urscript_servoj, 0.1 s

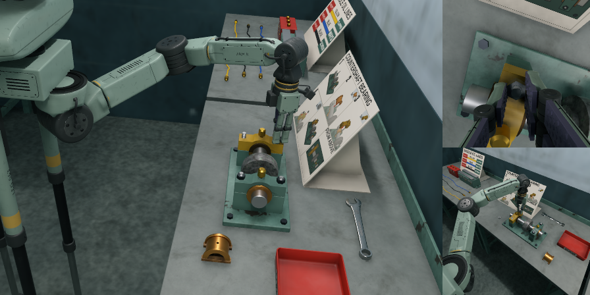R joints -50 105 80 76 -102 -104 132, 797 105 984, 0 0 -100, 33 -94 0, 18. Torso joints 619. Base. Camera 683 -1016 1651, -3 84 -55, 99 8 6
servoj([-0.8710, 1.8376, 1.3876, 1.3245, -1.7888, -1.8084, 2.3041])
rq_move(216)
set_torso([0.619])
set_base([0.000, 0.000, 0.0000])

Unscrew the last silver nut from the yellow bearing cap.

servoj([-0.8716, 1.8627, 1.4195, 1.3192, -1.8199, -1.7857, 1.7704])
rq_move(255)
set_base([0.000, 0.000, -0.0002])
